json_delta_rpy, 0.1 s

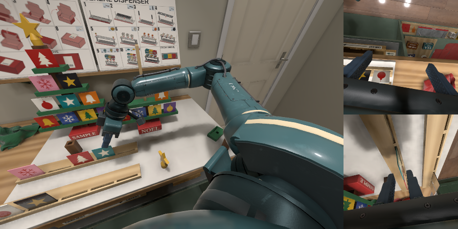R 463 -82 114, 21 45 -87, -90 43 1, 24. L 342 314 145, 25 -1 -97, 49 86 12, 110. Base. Head -44 36. Camera 92 -61 440, 58 -56 -59, -69 -72 0

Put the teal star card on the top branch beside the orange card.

{"right": {"position": {"x": 0.4, "y": -0.3, "z": -6.0}}}
